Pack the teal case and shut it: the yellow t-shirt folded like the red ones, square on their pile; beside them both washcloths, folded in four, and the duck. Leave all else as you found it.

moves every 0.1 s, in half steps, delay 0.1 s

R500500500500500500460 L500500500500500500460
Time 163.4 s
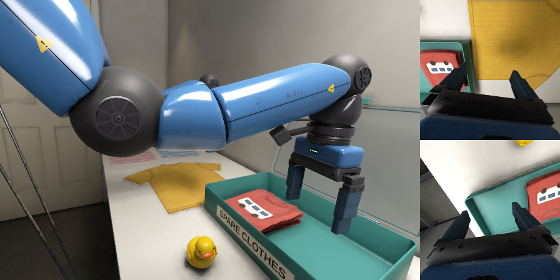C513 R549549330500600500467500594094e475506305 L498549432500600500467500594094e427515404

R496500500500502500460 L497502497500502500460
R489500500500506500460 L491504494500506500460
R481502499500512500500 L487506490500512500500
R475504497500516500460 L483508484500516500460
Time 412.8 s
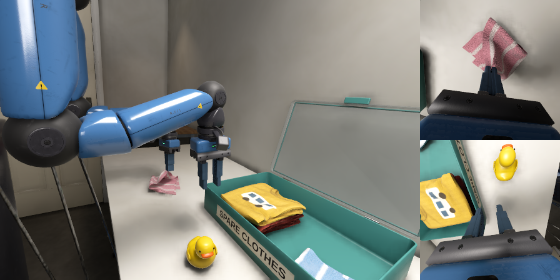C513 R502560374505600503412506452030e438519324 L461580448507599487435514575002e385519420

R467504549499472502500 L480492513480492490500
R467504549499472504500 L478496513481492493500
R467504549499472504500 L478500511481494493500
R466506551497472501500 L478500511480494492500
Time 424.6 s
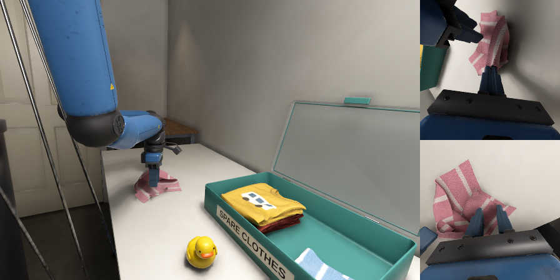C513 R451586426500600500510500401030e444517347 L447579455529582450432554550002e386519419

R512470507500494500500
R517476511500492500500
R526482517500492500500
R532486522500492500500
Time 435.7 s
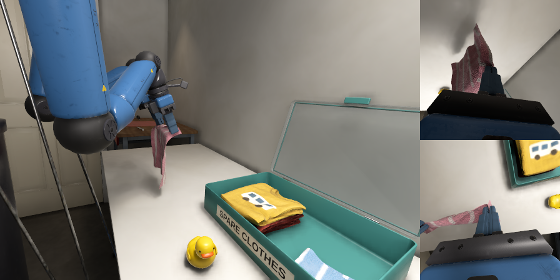C513 R470534422533592520547503412003e443518340 L449533458539591510559466573002e371516407

hold
hold
hold
hold
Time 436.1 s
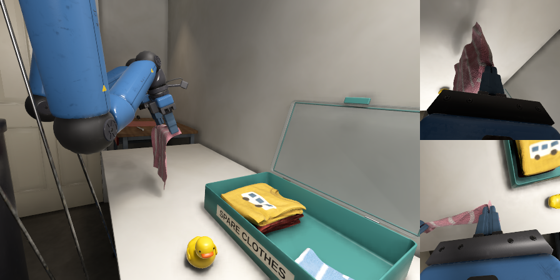C513 R470534422533592520547503412003e443518340 L449533458539591510559466573002e371516407

hold
hold
hold
hold
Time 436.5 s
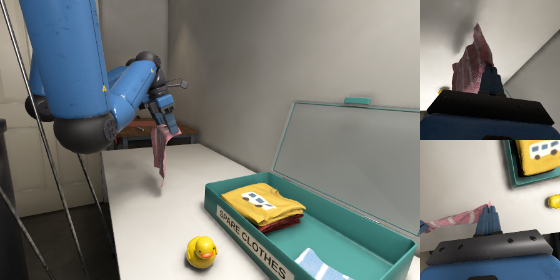C513 R470534422533592520547503412003e443518340 L449533458539591510559466573002e371516407

hold
hold
hold
hold
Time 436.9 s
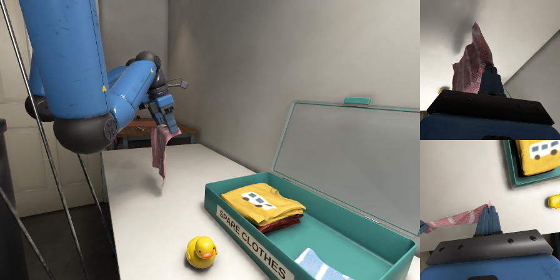C513 R470534422533592520547503412003e443518340 L449533458539591510559466573002e371516407

hold
hold
hold
hold
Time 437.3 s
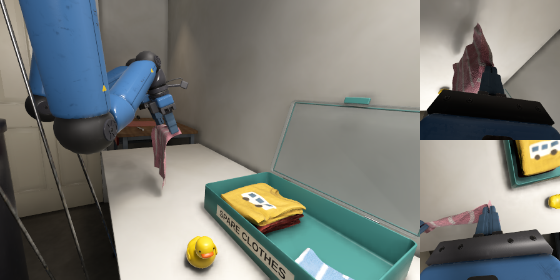C513 R470534422533592520547503412003e443518340 L449533458539591510559466573002e371516407

hold
hold
hold
hold
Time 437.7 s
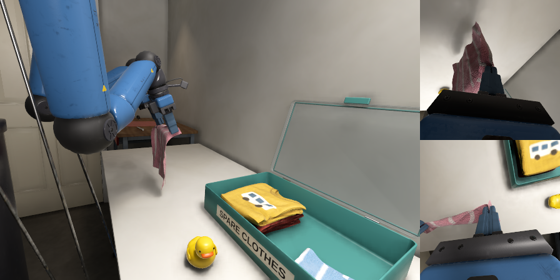C513 R470534422533592520547503412003e443518340 L449533458539591510559466573002e371516407

hold
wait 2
R500502496 L496502505
R496504494 L491502501
R490504492 L486504498
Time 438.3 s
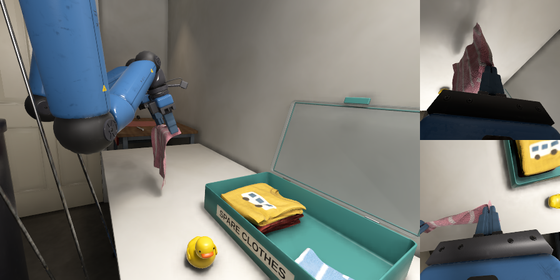C513 R469534422533592520547503412003e443518340 L449533458539591510559466573002e371516407

R483508489497500497500 L481506494
R479510487 L478510491503498499500
R477514488497498497500 L476514490
R478518491 L478518491502496501500
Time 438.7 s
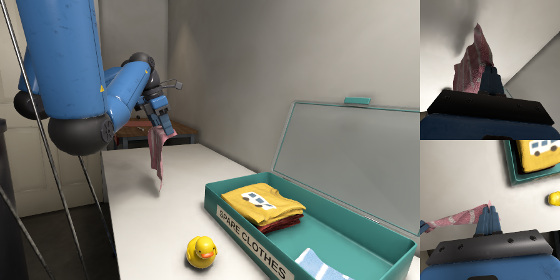C513 R465535420534592520547501412003e442518338 L445535456540591511559466573002e367515403

R487520495 L486522497
R497524497497500501500 L496524500501498503500
R506528502496500505500 L504526506500500504500
R514530508495500507500 L511530509497500507500
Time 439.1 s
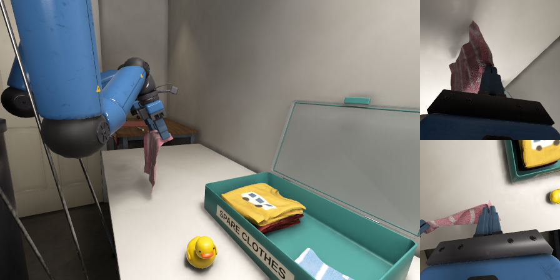C513 R463540419534592519547501412003e442519335 L442539455539591512558466574002e362513399

R520532510493500506500 L517532511495498507500
R522532511493500506500 L520532515497498507500
R522532511495500507500 L520532515496500509500
R522532511495500507500 L520532515496500509500
